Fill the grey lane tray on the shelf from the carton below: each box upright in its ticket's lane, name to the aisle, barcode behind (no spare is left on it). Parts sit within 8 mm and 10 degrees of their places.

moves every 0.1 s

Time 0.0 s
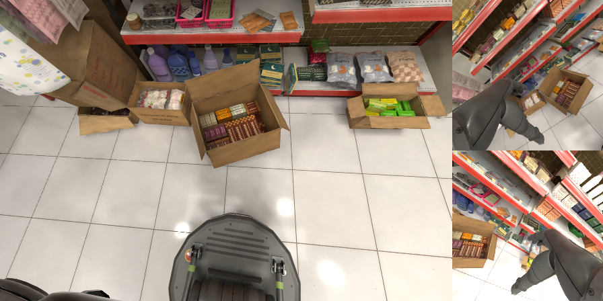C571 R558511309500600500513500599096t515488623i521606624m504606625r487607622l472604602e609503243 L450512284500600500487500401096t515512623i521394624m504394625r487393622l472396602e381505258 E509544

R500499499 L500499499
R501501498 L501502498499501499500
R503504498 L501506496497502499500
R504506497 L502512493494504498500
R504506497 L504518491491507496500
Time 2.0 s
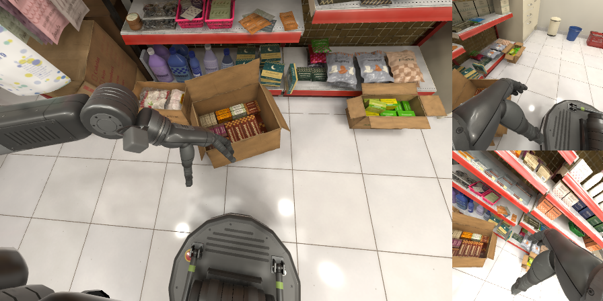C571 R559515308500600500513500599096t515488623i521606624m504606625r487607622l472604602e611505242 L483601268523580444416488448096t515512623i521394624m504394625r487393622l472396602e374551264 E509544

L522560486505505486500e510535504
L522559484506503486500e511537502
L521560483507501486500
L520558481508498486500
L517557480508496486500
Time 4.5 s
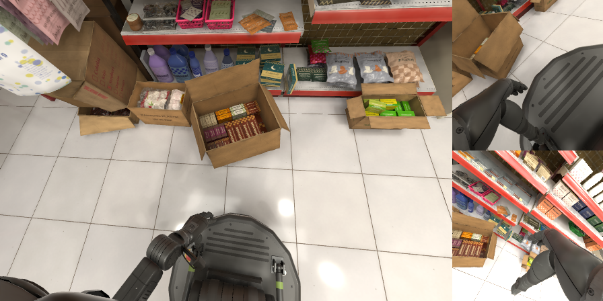C570 R559515308500600500513500599096t515488623i521606624m504606625r487607622l472604602e611506243 L464682223511594467457474414096t515512623i521394624m504394625r487393622l472396602e411595160 E509544

L497498492496498504500
hold
L500499500
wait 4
R499497499
hold
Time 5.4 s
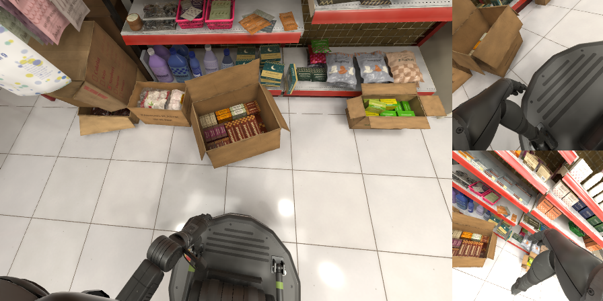C570 R559515308500600500514500599096t515488623i521606624m504606625r487607622l472604602e611506243 L464681221508593463460469414096t515512623i521394624m504394625r487393622l472396602e413595158 E509544

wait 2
R499499499
R498500499
R496502499500499502500
R493505500499499504500
R490509500497498507500
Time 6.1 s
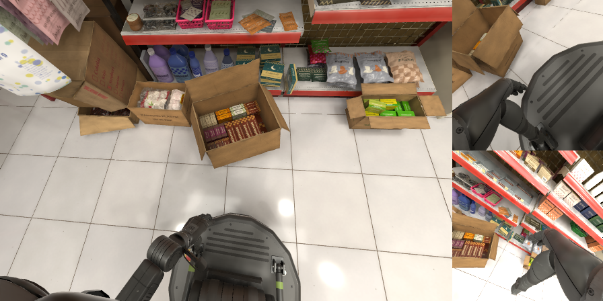C570 R558516309497600499513501599096t515488623i521606624m504606625r487607622l472604602e611506243 L464681221508593463460469414096t515512623i521394624m504394625r487393622l472396602e413595158 E509544

R486512500496497509500
R483515500496497511500
R480517499495497513500
R477518498494497516500
R474518496493497518500
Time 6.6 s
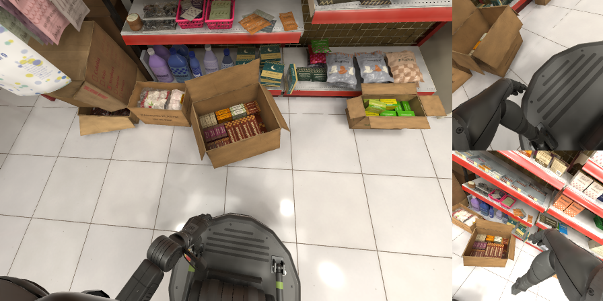C570 R549523308480598491507510599096t515488623i521606624m504606625r487607622l472604602e613513246 L464681221508593463460469414096t515512623i521394624m504394625r487393622l472396602e413595158 E509544

R472519494491498520500
R471518493489498523500e505525506
R470517491488499525500e505529507
R470514489486500527500e505531506
R470509486484501529500e505530503
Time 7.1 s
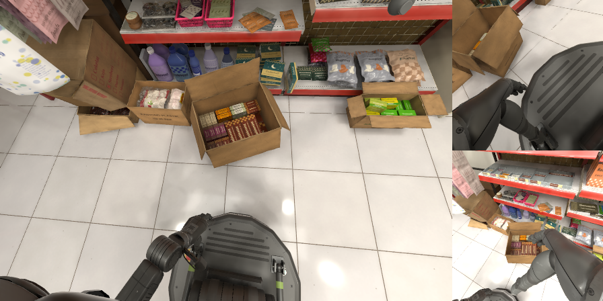C571 R531532303441575472494531595096t515488623i521606624m504606625r487607622l472604602e615525248 L464681221508593463460469414096t515512623i521394624m504394625r487393622l472396602e413594158 E509544

R472507486481502529500e506534501
R475503487479503531500e505536500
R478498488476505532500e506535496
R483495489473506532500e506536494
R487491492471507533500e505537492
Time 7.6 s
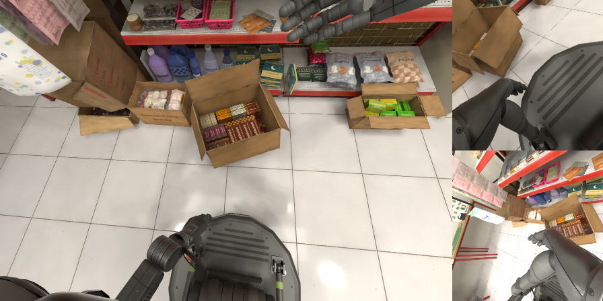C571 R518531297411518458475558577096t515488623i521606624m504606625r487607622l472604602e618543248 L464681221508593463460469414096t515512623i521394624m504394625r487393622l472396602e413595158 E509544

R493488496469507533500e505538489
R498485499466508534500e503537488
R503483503463507535500e501537487
R509482508461507536500e499538486
R515481513459505537500e497537486
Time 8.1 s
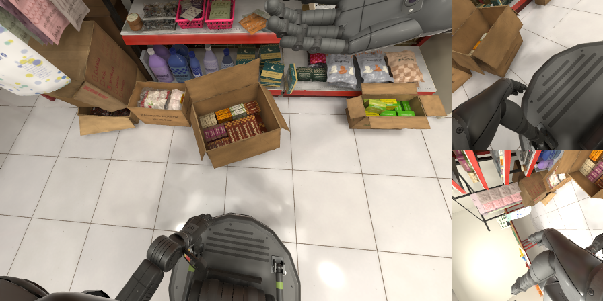C570 R518521299419443483442571540096t515488623i521606624m504606625r487607622l472604602e619562242 L464681221508593463460469414096t515512623i521394624m504394625r487393622l472396602e413595158 E509544

R521485517456504538500e495538486
R527490520454502539500e493538484
R532498523453500540500e491539482
R536507524452499541500e490539480
R538519523453498541500
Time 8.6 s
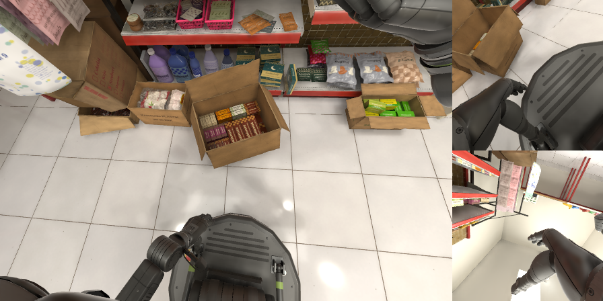C570 R533516311467416543407536500096t515488623i521606624m504606625r487607622l472604602e616581233 L464681221508593463460469414096t515512623i521394624m504394625r487393622l472396602e413595158 E509544

R539531521453498541500
R538541518453497540500
R536549512455497539500
R534555507457499539500
R535559502458502538500
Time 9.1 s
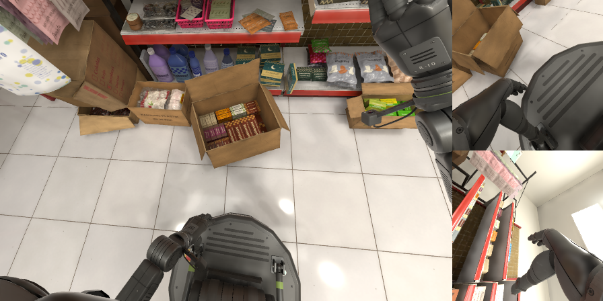C571 R555538322508470595408462496096t515488623i521606624m504606625r487607622l472604602e611596217 L464681221508593463460469414096t515512623i521394624m504394625r487393622l472396602e413594158 E509544

R537562497459505536500
R541563490461509534500
R545562485464513531500
R549559480467516528500
R550554475470519523500e485510470
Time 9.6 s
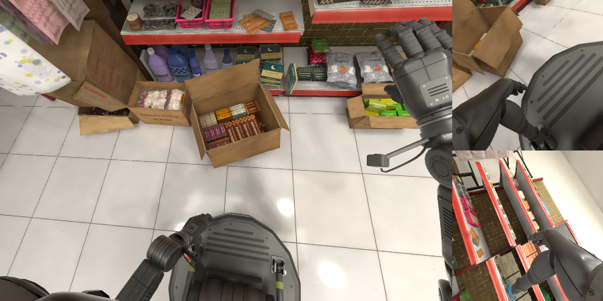C571 R579577317516552584453429553096t515488623i521606624m504606625r487607622l472604602e605604198 L464681221508593463460469414096t515512623i521394624m504394625r487393622l472396602e413594158 E509544

R549549470473520520500e485509472
R546545466475521518500e486507475
R543540464478521516500e489505477
R539535462480520514500e490503479
R535531461482519512500
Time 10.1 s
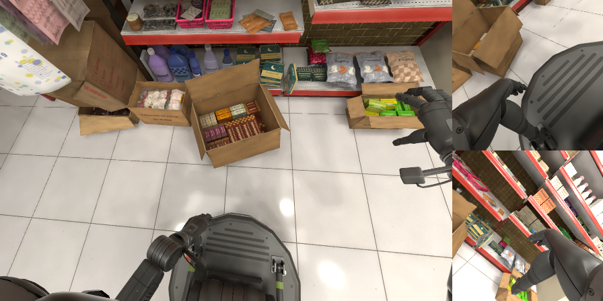C571 R602602298516587548499452588096t515488623i521606624m504606625r487607622l472604602e599607184 L464681221508593463460469414096t515512623i521394624m504394625r487393622l472396602e413595158 E509544

R530526462484518511500
R525523463485517510500
R521519466487515508500
R518514470490513506500
R514511475492511505500
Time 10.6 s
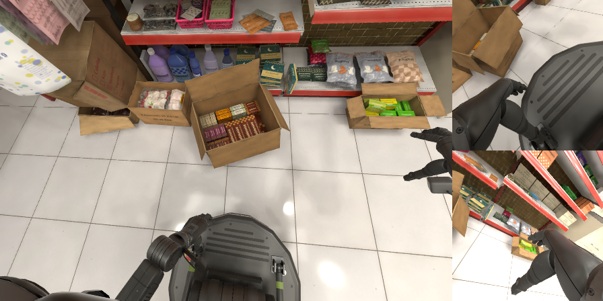C570 R614614279509597522531477592096t515488623i521606624m504606625r487607622l472604602e595606175 L464681221508593463460469414096t515512623i521394624m504394625r487393622l472396602e413595158 E509544

R510508480493509504500
R507505485494506503500
R504502491497504502500
R501500496
hold
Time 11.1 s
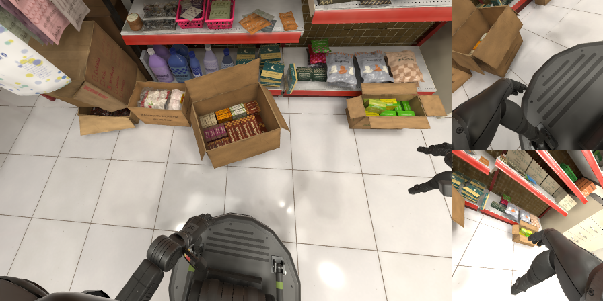C570 R617617272505599513541486590096t515488623i521606624m504606625r487607622l472604602e594606173 L464681221508593463460469414096t515512623i521394624m504394625r487393622l472396602e413595158 E509544

hold
R500499500
hold
hold
R500499501
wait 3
B500500501
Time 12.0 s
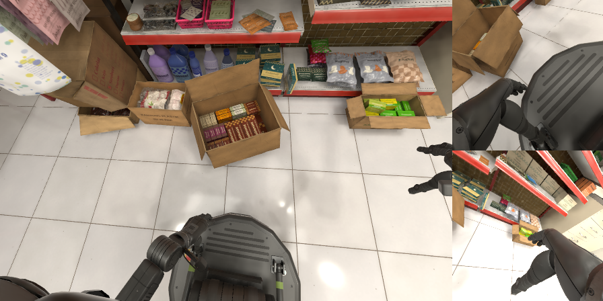C570 R618618272505599513541486590096t515488623i521606624m504606625r487607622l472604602e594606173 L464681221508593463460469414096t515512623i521394624m504394625r487393622l472396602e413595158 E509544

B502498508
B504494520
B507490534
R500500500 B510487546
B513484556
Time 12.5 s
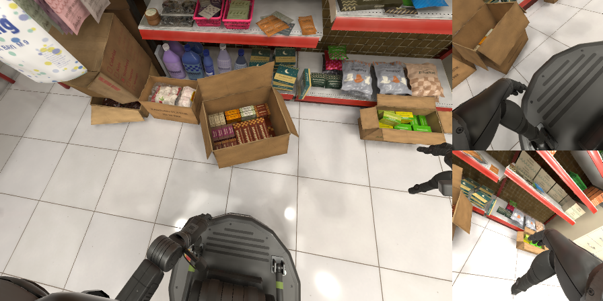C570 R618618272505599513541485590096t515488623i521606624m504606625r487607622l472604602e593606171 L464681221508593463460469414096t515512623i521394624m504394625r487393622l472396602e412595160 E509544

B515482565
B516480573
B517479577
B518479580
B518479580
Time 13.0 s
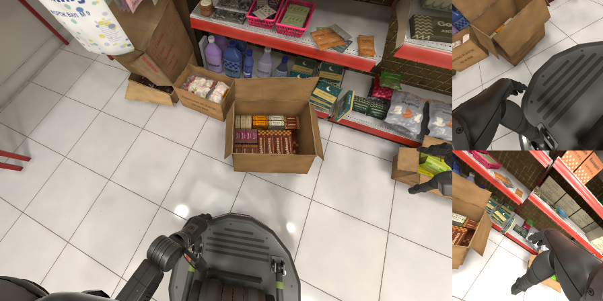C570 R617618272505599513541486590096t515488623i521606624m504606625r487607622l472604602e593606170 L463681221508593463460469414096t515512623i521394624m504394625r487393622l472396602e412595160 E509544

B518479578
B517480574
B515481568
B513484559
B510487548
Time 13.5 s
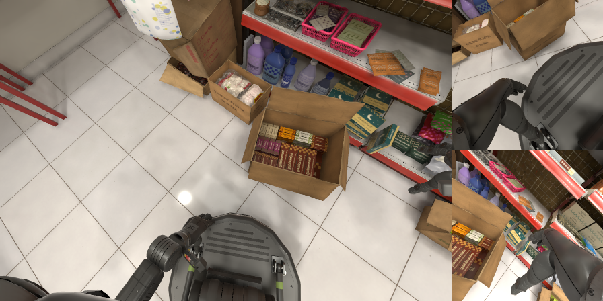C570 R617618272505599513541486590096t515488623i521606624m504606625r487607622l472604602e593606171 L463681221508593463460469414096t515512623i521394624m504394625r487393622l472396602e412595159 E509544

B508490536
B505493523
B502497511
B501498508
B502495515
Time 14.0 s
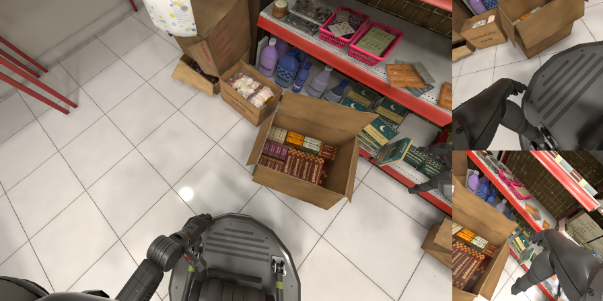C570 R618617272506599513541485590096t515488623i521606624m504606625r487607622l472604602e594606173 L464681221508593463459470414096t515512623i521394624m504394625r487393622l472396602e413595159 E509544

L500499500 B505491529
B507487542
B509484553
B511481562
B512479570
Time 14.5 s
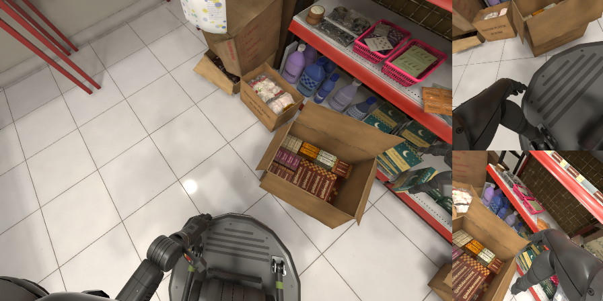C570 R618618272505599513541486590096t515488623i521606624m504606625r487607622l472604602e594606173 L464681221508593463460469414096t515512623i521394624m504394625r487393622l472396602e414595159 E509544

B513477576
B514477579
B514476580
B514476580
B513477576
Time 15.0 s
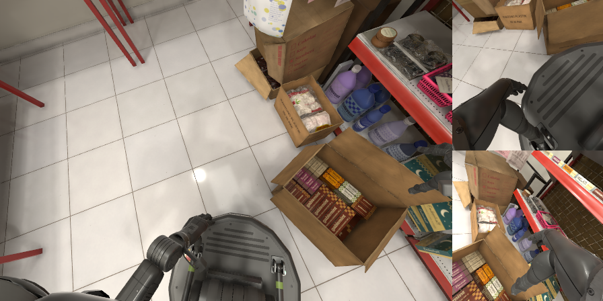C570 R617618272505599513541486590096t515488623i521606624m504606625r487607622l472604602e593606170 L463681221508593463460469414096t515512623i521394624m504394625r487393622l472396602e411595160 E509544

B513479570
B511482562
B509484553
B507487542
B505491530
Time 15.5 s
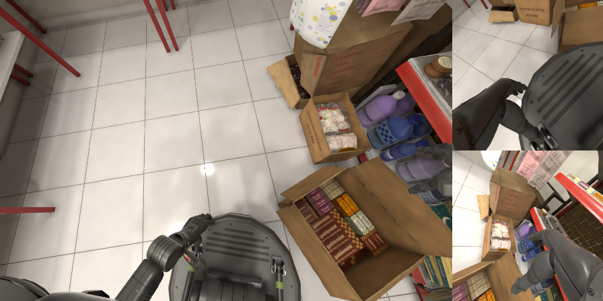C570 R617618272505599513541486590096t515488623i521606624m504606625r487607622l472604602e594606173 L463681221508593463460469414096t515512623i521394624m504394625r487393622l472396602e413594158 E509544

B503495517
hold
hold
hold
hold
hold
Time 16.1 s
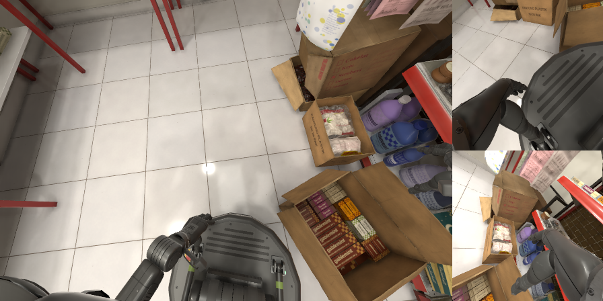C570 R618618272505599513541486590096t515488623i521606624m504606625r487607622l472604602e594606173 L464681221508593463460469414096t515512623i521394624m504394625r487393622l472396602e413595158 E509544

hold
Ri501500500r500493501l500499501
Ri502500500m501500500r500467498l502482507
Rm502500500r502438474l505451500
Ri502500500r502444453l507437474
Rr503468451l505454452
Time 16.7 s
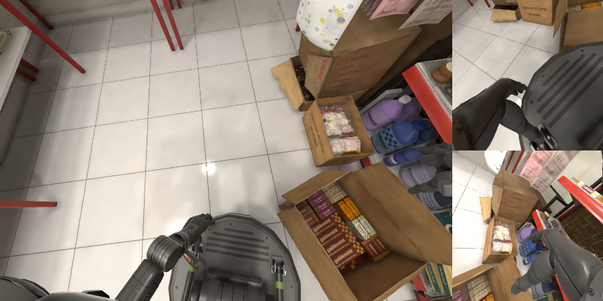C570 R618618272505599513541486590096t515488623i523606624m506606625r489547599l476556603e594606173 L464681221508593463460469414096t515512623i521394624m504394625r487393622l472396602e413595158 E509544

Rl503482460
Rr500499490l500499480
Rl501500496
Rr500500498l501500498 E494498
E473493
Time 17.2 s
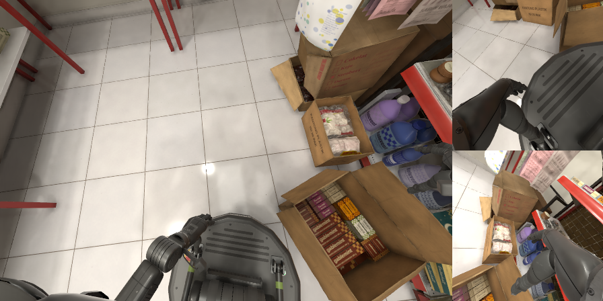C570 R617618273505599513540486590096t515488623i524605624m506606625r490540569l479538562e595606174 L464681221508593463460469413096t515512623i521394624m504394625r487393622l472396602e414595158 E508543

Rr500500498 E442485
Rr500500498l500501499 E407475
E378468
E361463
Rl500500499 E359463
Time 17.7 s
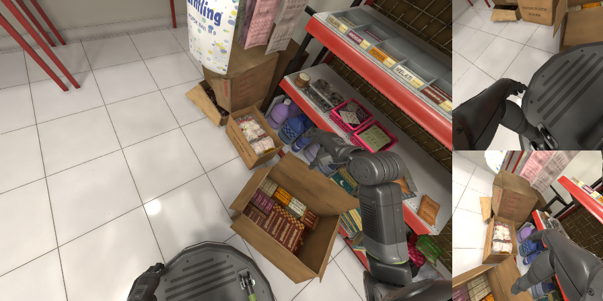C559 R583621320499599514494486599096t515488623i524605624m506606625r490540567l479539560e608610222 L470685203524593471505469405096t515512623i521394624m504394625r487393622l472396602e455598125 E478535

E371466
E397473
E434482
hold
hold
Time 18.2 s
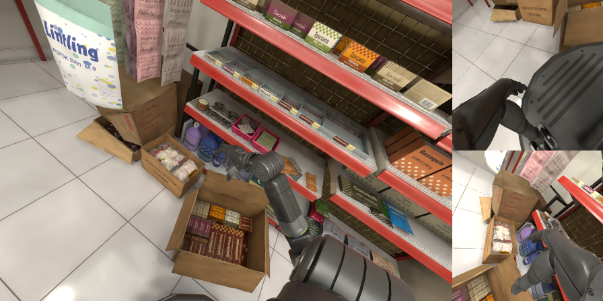C544 R538626346493599512454486588096t515488623i524605624m506606625r490540567l478539559e602615267 L484690193534593484543469415096t515512623i521394624m504394625r487393622l472396602e502603115 E452529

hold
hold
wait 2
R501503499501502500500
R503509497501505500500t500502501i500498501m500498500
R506518495501509501500t500504501i500496501r500501499
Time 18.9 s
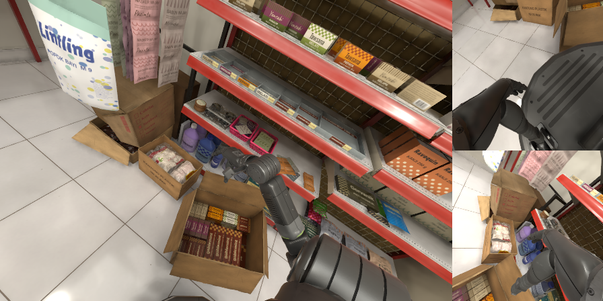C544 R538628346493599513456485589096t515488623i524605624m506606625r490540567l478539559e601616265 L484690193534593484544469416096t515512623i521394624m504394625r487393622l472396602e503604115 E452529

R509526493501514501500t500502501
R511535489500519502500t500506502m500498501
R512541485500522502500t500513503i500495502m500494501r500500498l501501498
R511544482500524501500t500503500i500498500m500495500r500500501l501500500e471516453
R509543482501525500500t500501499i500497500r500500501l500500501e480508463
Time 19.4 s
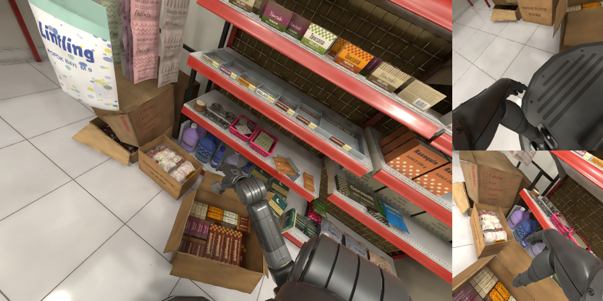C544 R543645341494599515484484597088t515498626i524600626m506601626r490540565l479539558e590624245 L484690193534593484544469416096t515512623i521394624m504394625r487393622l472396602e503604115 E452529

R507540483501524499500m500501499r500500501e487503473
R507538485501522498500t500508501i500497500m500495500r500500499l500500499e489501480
R506535486502520497500t500501500i500499500m500498500r500500499l501500500e490502486
R506534487502518497500t500506501i500498500m500497500e492502491
R507535488502518497500t500517500i499492501m500492500r500500498l500501499e493503496
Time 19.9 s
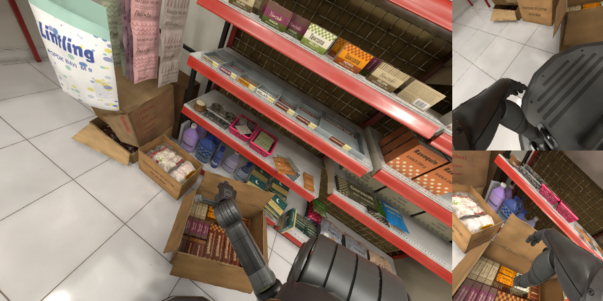C544 R547667332504598518526481595081t515500625i524596626m506597625r490540565l479539559e585626235 L484690193534593484544469416096t515512623i521394624m504394625r487393622l472396602e503604115 E452529

R508537489503518496500t500501500i500497500m500495500r500500501l500500501e493503501
R510541490504518495500t500498499i500498499r500500501l500500501e497503508
R513544493505517495500t500495499i500500499m501497500l500500501e501502516
R519545497506514496500i500498500e506501522
R523545502506510496500t500504500i500497500m500496499r500500499e505501523
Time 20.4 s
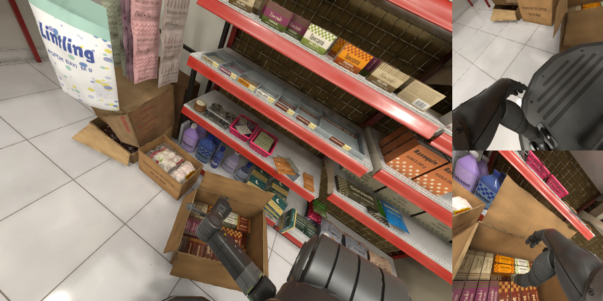C544 R554689328518596523551471581071t515505625i523591625m507589625r490540566l478539560e584627240 L484690193534593484544469416096t515512623i521394624m504394625r487393622l472396602e503604115 E452529

R527542507506505498500t500519499i500489500m500490499r500500497l501500498e504501519
R528537511506501499500t500503500i500497500m500497500r500499500l501500500e502500516
R528533513505498501500t500505500i500497500m500496500r500500501e504499514
R525529514504495502500t500492500i500502500m500503501l500500501e505498514
R517522509502495502500e504499512
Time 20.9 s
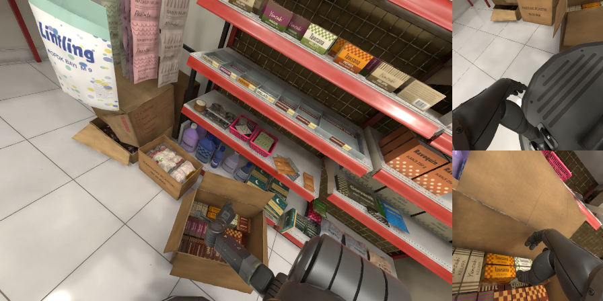C544 R568708334519593532551463578057t515512625i523585626m506584625r490540566l479539559e586627249 L484690193534593484544469416096t515512623i521394624m504394625r487393622l472396602e503604115 E452529

R509515505501496501500
R503507502m500501500
hold
R500499500
hold
hold
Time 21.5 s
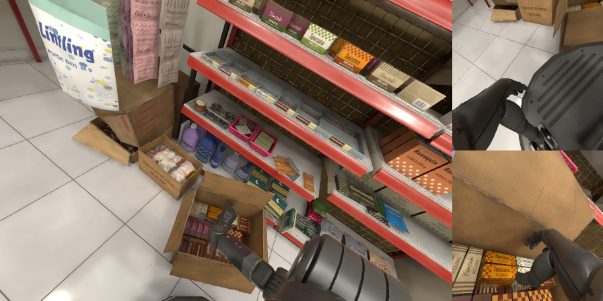C544 R570713336517593533549463579063t515508625i523586626m506586626r490540566l479539560e586627251 L484690193534593484544469416096t515512623i521394624m504394625r487393622l472396602e503604115 E452529

R499502500
R499507500t500502500i500498500m500498500
R499514500500499500500t500505500m500497500r500500499
R499520499t500501500i500499500m500498500r500501500
R499522499499498499500t500506500i500497500m500497499r500500499
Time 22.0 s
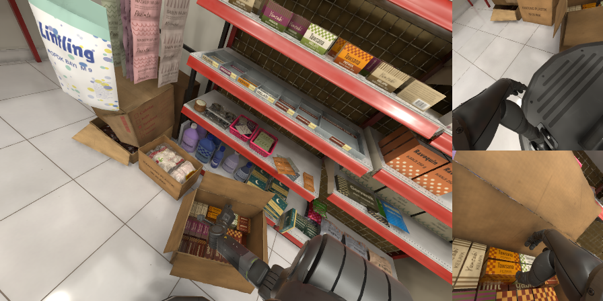C544 R570718336517593533548463579058t515511625i523584626m506584626r490540566l479539560e582628253 L484690193534593484544469416096t515512623i521394624m504394625r487393622l472396602e503604115 E452529

R498520499t500499500i501500500m500501500r500500501
R499517500m500501500
R499515499i500501500
R500511500
R500508498
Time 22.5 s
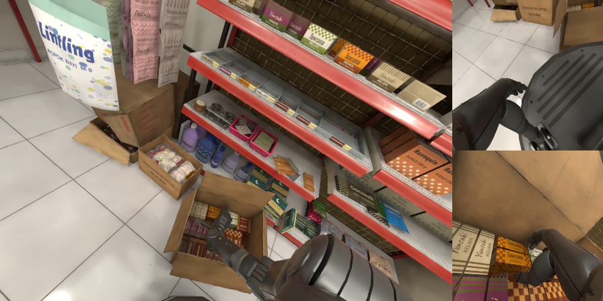C544 R570727335517593533547463580059t515510625i524584626m506584625r490540566l479539560e575630258 L484690193534593484544469416096t515512623i521394624m504394625r487393622l472396602e503604115 E452529

R499504493
R499501487
R505500487t499497500
R512500492t498493500
R517501495t496490500
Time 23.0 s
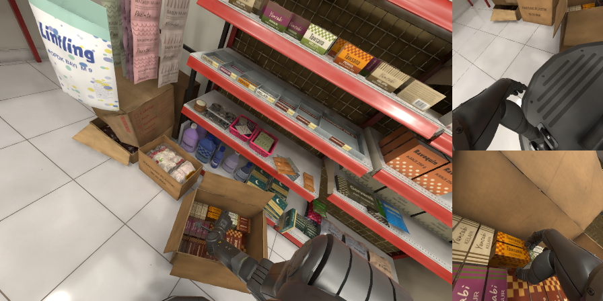C544 R570728333517593533547463580052t519517625i524584626m506584625r490540566l479539560e576630257 L484690193534593484544469416096t515512623i521394624m504394625r487393622l472396602e503604115 E452529

R519501495t494489500
R519501494t493488499
R518501493t492487499
R519502492t491486499
R518501491t491486499
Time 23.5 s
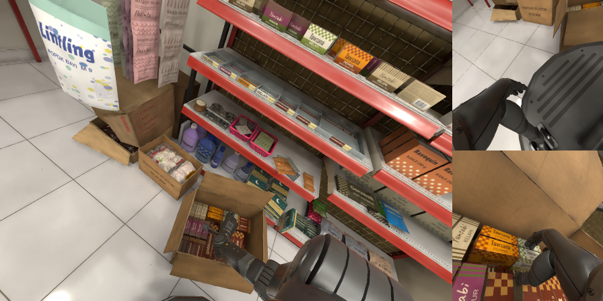C544 R580729330517593532547464580063t516506624i524584626m507585625r490540566l479539560e581629256 L484690193534593484544469416096t515512623i521394624m504394625r487393622l472396602e503604115 E452529

R511499496t494494499
R506499499t495498499
R504499505t496501499
R505498508t496503500
R504494507t497505500
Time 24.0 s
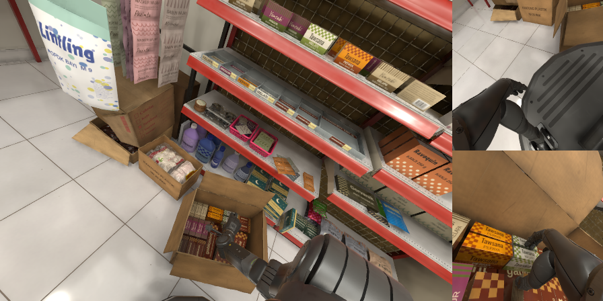C544 R583729331517593533547463580067t512502623i524584626m506583625r490540566l479539560e582628256 L484690193534593484544469416096t515512623i521394624m504394625r487393622l472396602e503604115 E452529

R502490503t499506500
R501487501t500507500
R499486500500499500500t501504501i500498500m500497500
R491487498499495500500t503503501i500499500m500499500
R481487497499491500500t503510500i500496499m500495499r500500499l500500499
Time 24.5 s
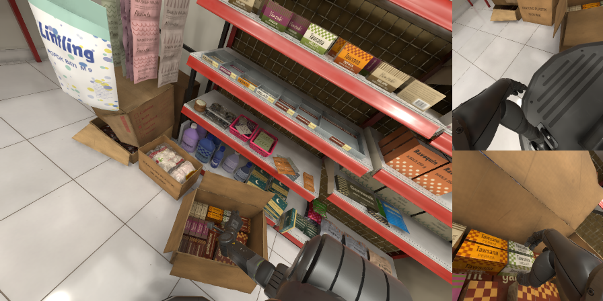C544 R583723331516593532545464582059t513509624i524583626m506582625r490540566l479539560e588626253 L484690193534593484544469416096t515512623i521394624m504394625r487393622l472396602e503604115 E452529

R471485497498487500500t502502500i500498500m500498500l501500500
R466483498496484500500t501504500i500495500m500495500
R465482507495482500500t501504500i500498500m500498500
R468484515496483501500t501516498i499492499m500493498r500500498l500500498e513492515
R478492514497488501500t500501500i500498500m500498500r500500501l499500500
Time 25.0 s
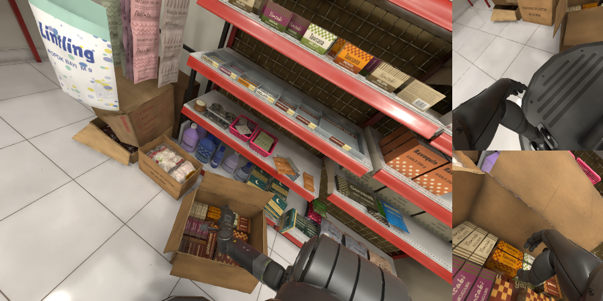C544 R568716333509595530523469592047t515516624i524578625m506578625r490540566l479539559e594622253 L484690193534593484544469416096t515512623i521394624m504394625r487393622l472396602e503604115 E452529

R489501508498492500500t500503500i500498500m500498500r500500501
R496503503t500495501i501501501m500501501l500500501
hold
hold
hold
hold
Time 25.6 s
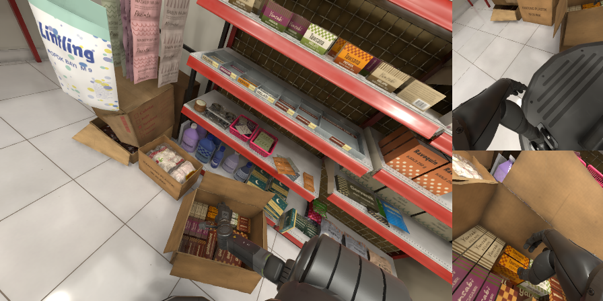C544 R563716336505596528514471595042t515518624i524576626m506576625r490540566l479539559e595622256 L484690193534593484544469416096t515512623i521394624m504394625r487393622l472396602e503604115 E452529

R504498498
R509496495500500498500
R518494492499501496500
R525492490498501495500
R530490494497501495500
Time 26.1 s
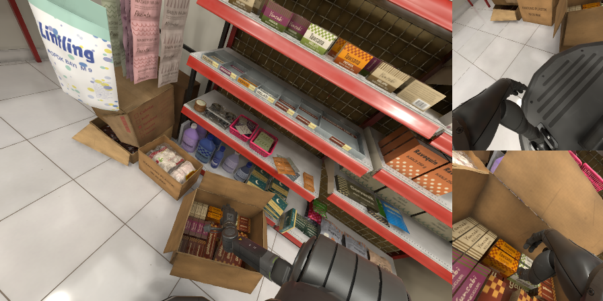C544 R571713332511596526514472595042t515518624i524576626m506576625r490540566l479539559e599619254 L484690193534593484544469416096t515512623i521394624m504394625r487393622l472396602e503604115 E452529

R529490500497501496500
R522495503498502497500
R513500502499501498500
R505501501499501499500
R501499501
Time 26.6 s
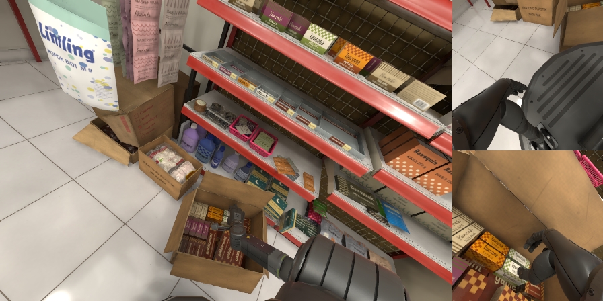C544 R580712333515596523515475596042t515518624i524576626m506576625r490540566l479539559e603616255 L484690193534593484544469416096t515512623i521394624m504394625r487393622l472396602e503604115 E452529

hold
R500499500
R500500500
R500503500501500499500
R499507500t500498500i500502500m500502500
R500515500501501498500
